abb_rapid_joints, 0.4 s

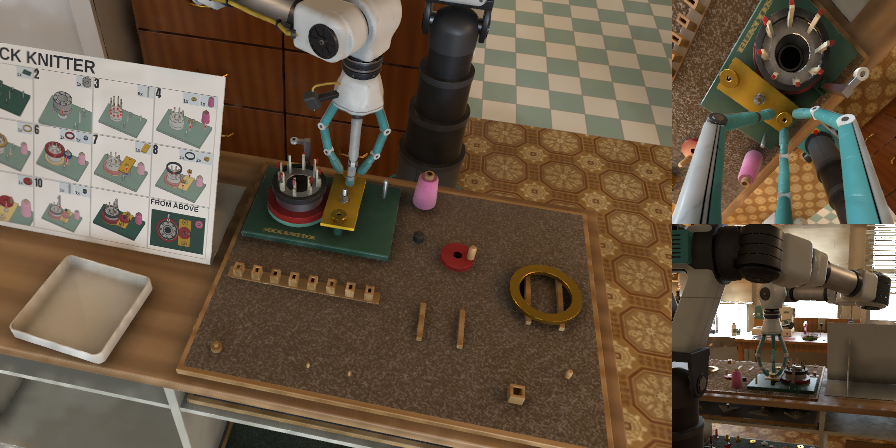R joints 75 46 -84 113 -104 90 55, 426 -129 877, 1 -2 -100, -98 -19 -1, 29, tips 0 -21 199, 18 11 199, -18 11 200. Torso joints 372. Base. Camera 1214 7 1583, -68 -13 -72, -23 97 4
MoveAbsJ [75.3,46.2,-83.7,112.8,-103.9,90.3,55.4], vmax, fine, tool0;
g_MoveTo 29.5;
Set_thumb [0.0,-21.0,199.1];
Set_index [18.1,11.0,199.3];
Set_middle [-18.3,10.7,199.8];
Set_torso [371.7];
Set_base [0.0,0.0,0.0];

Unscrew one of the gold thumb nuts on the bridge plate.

MoveAbsJ [71.8,46.1,-79.5,113.1,-105.6,92.7,116.3], vmax, fine, tool0;
g_MoveTo 29.1;
Set_thumb [0.0,-20.5,199.0];
Set_index [17.6,10.4,199.2];
Set_middle [-18.4,10.7,199.8];
Set_base [0.0,0.1,0.0];
